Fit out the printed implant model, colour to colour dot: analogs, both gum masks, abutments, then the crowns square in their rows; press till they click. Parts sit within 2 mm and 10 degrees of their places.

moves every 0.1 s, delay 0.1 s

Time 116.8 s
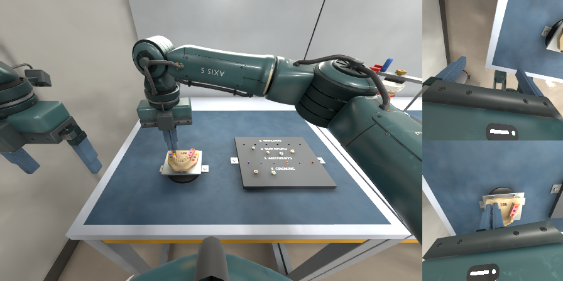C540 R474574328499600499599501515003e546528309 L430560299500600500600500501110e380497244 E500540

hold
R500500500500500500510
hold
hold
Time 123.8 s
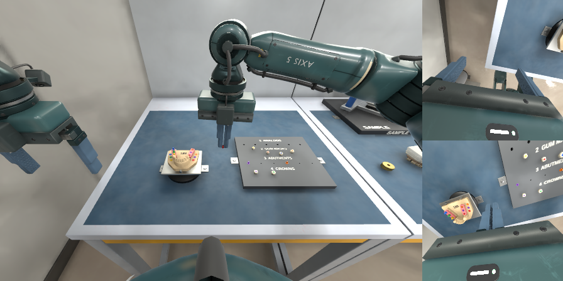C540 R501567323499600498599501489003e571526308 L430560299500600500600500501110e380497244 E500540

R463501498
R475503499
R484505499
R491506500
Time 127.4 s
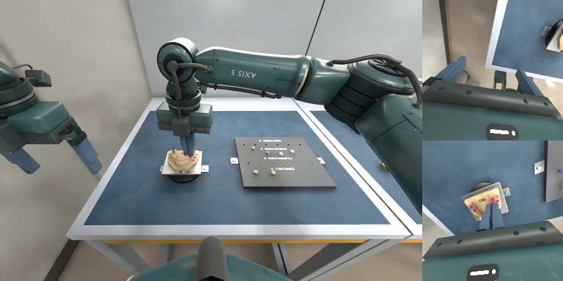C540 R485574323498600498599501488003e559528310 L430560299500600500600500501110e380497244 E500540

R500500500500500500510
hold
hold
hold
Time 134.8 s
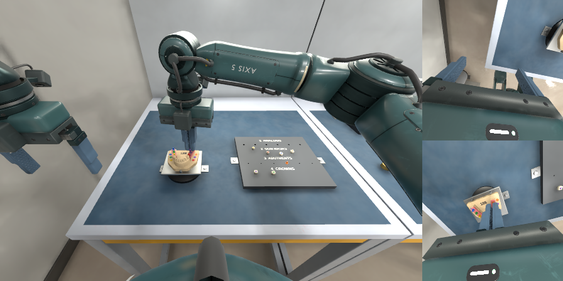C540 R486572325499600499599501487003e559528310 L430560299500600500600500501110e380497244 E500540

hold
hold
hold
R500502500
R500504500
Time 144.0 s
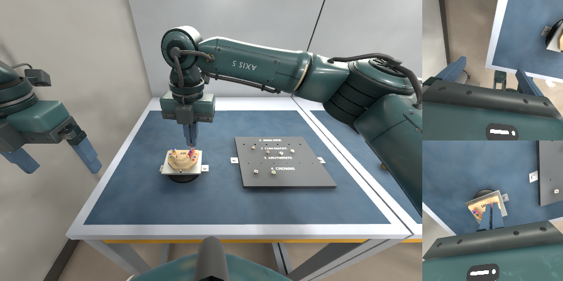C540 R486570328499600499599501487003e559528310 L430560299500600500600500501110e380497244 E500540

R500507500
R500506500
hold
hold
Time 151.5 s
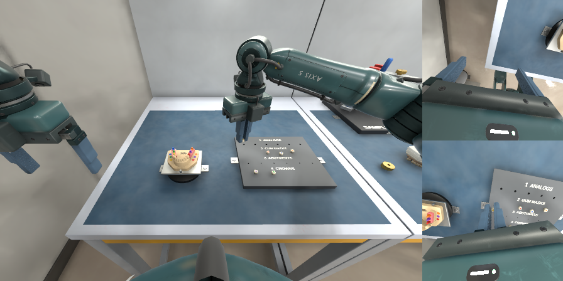C540 R516573336500600499592501538008e583534306 L430560299500600500600500501110e380497244 E500540

R456488486500503500500e467487508
R456488486500503500500
R456491486500503500500
R456494486500503501500
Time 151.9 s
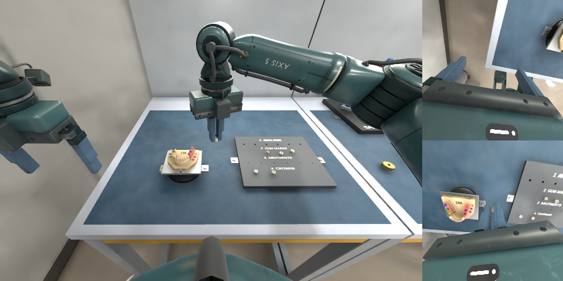C540 R494568329500600498594500534008e567529309 L430560299500600500600500501110e380497244 E500540

R456496486
R458497486500502501500
R467499489500502500500
R476501492500502500500
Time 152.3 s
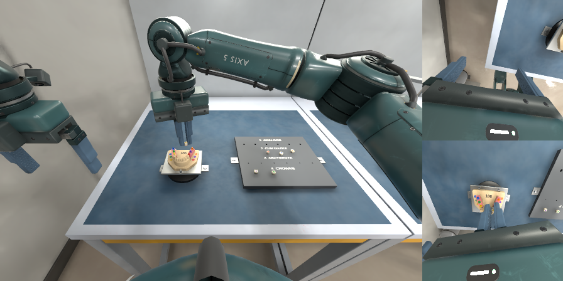C540 R480567324500600498595501531008e552527309 L430560299500600500600500501110e380497244 E500540

R485504496
R492505498
R497505499
R499505499
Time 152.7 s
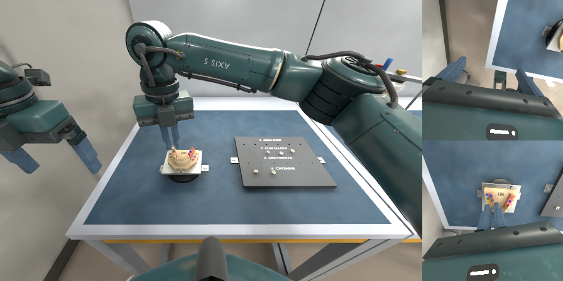C540 R475569322500600498595501530008e548527309 L430560299500600500600500501110e380497243 E500540

hold
hold
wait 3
R501502501
R501503501
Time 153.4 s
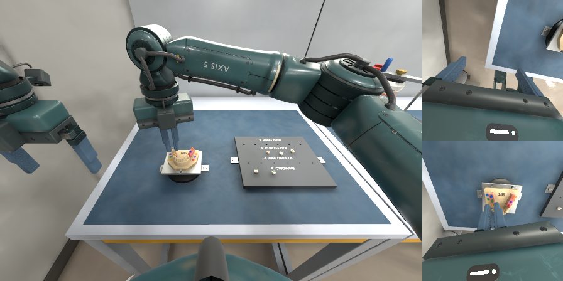C540 R475569322500600498595501530008e548528309 L430560299500600500600500501110e380497244 E500540

R500504501
R500504500
R500504500
R500504500
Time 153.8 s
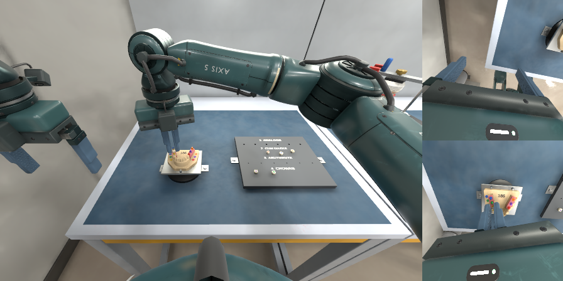C540 R475571322500600498595501530008e548529309 L430560299500600500600500501110e380497244 E500540

hold
hold
hold
R500503500
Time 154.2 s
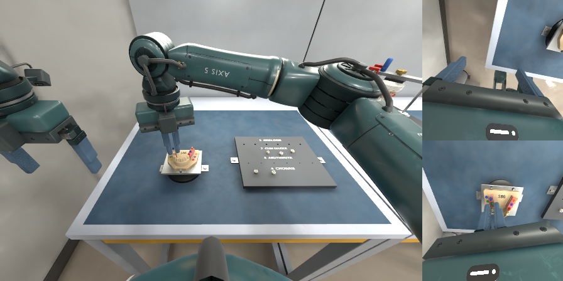C540 R475572322500600498595501530008e548529309 L430560299500600500600500501110e380497244 E500540

R500505500
R500507500
R500508500
hold
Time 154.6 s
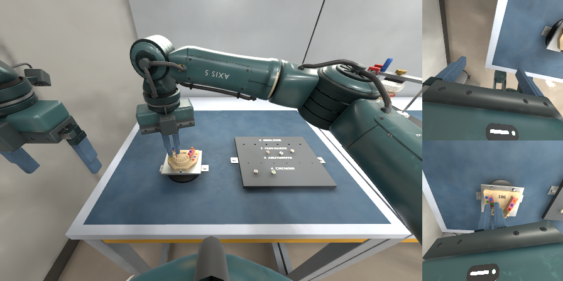C540 R475573323499600499595501530008e548530310 L430560299500600500600500501110e380497244 E500540

hold
R500503500
R500499500
R500498500
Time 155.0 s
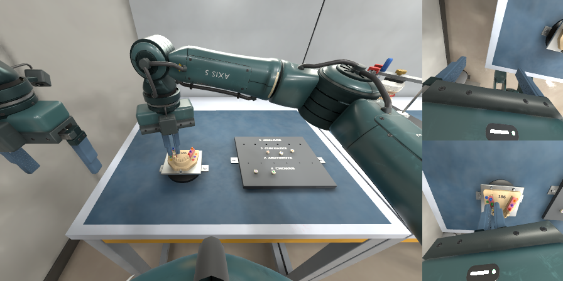C540 R475573322500600498595501530008e548530309 L430560299500600500600500501110e380497243 E500540

hold
hold
hold
R500500500
hold
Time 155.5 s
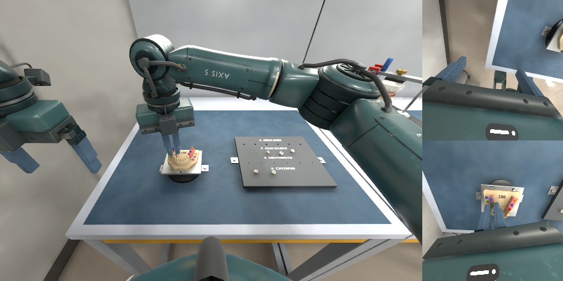C540 R475573322500600498595501530008e549530309 L430560299500600500600500501110e380497243 E500540

hold
hold
R500500500500500500510
hold
hold
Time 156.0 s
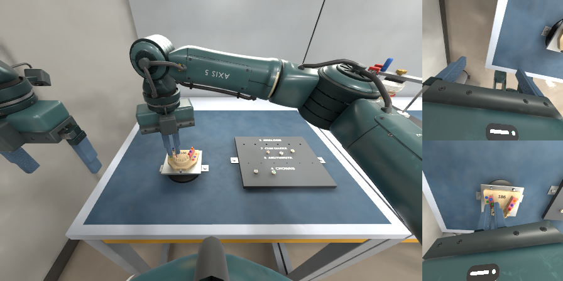C540 R475573322499600498595501530018e548530310 L430560299500600500600500501110e380497243 E500540

hold
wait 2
R500494500
R502488500
R510486499
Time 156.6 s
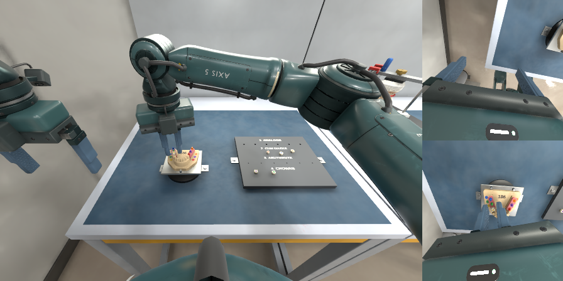C540 R475570322500600498595501530018e549528309 L430560299500600500600500501110e380497243 E500540

R521489498
R535493497500501500500
R546497497e546495498
R551501496500502500500e553491493
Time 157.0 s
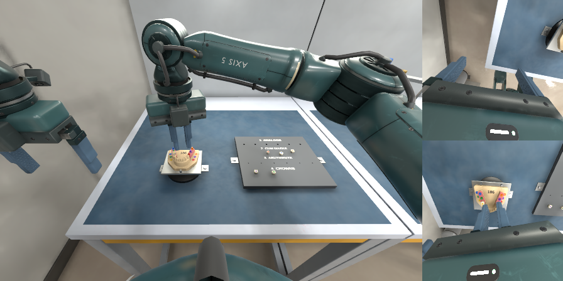C540 R487567321499600499596501529018e563526309 L430560299500600500600500501110e380497243 E500540

R551504495
R550506495499502500500
R550509496
R550511496500502499500
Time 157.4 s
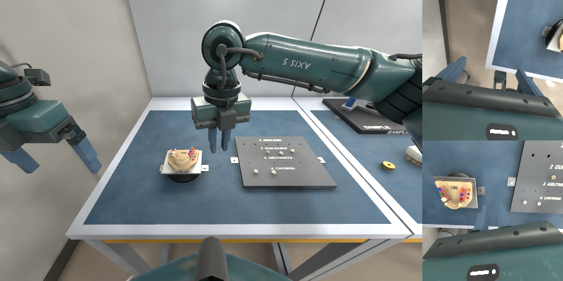C540 R512569319499600499596502527018e585528304 L430560299500600500600500501110e380497243 E500540

R549511496
R548511496500501500500
R546511496500502500500e539509475
R535512496e529506479
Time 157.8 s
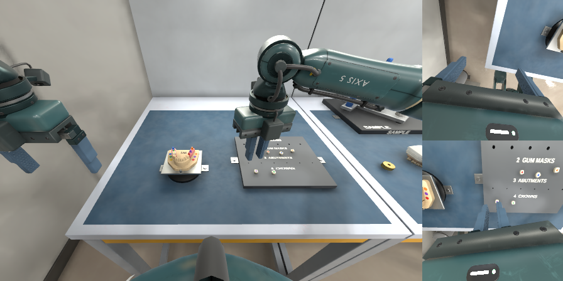C540 R533574318499600499597501524018e604532294 L430560299500600500600500501110e380497243 E500540

R522512498
R511512499
R505511500
R502508500
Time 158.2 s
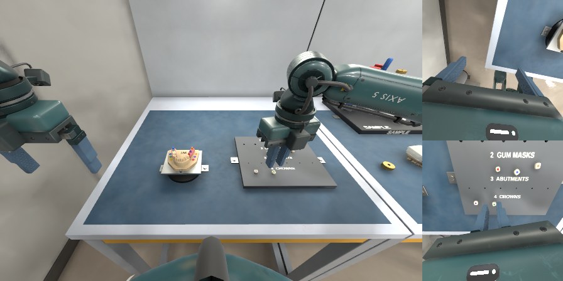C540 R539579317499600499597501524018e609535290 L430560299500600500600500501110e380497243 E500540

R500506500
hold
hold
hold
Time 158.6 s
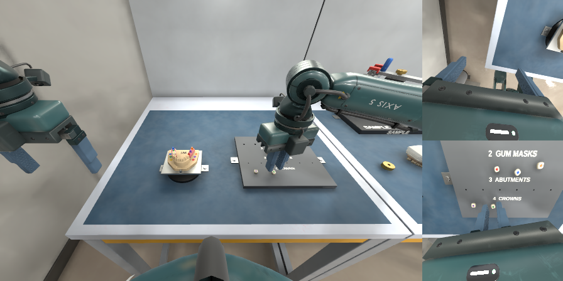C540 R539581317499600499597501524018e609536290 L430560299500600500600500501110e380497243 E500540

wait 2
R500504500
R500507500
R500508500
R500507500
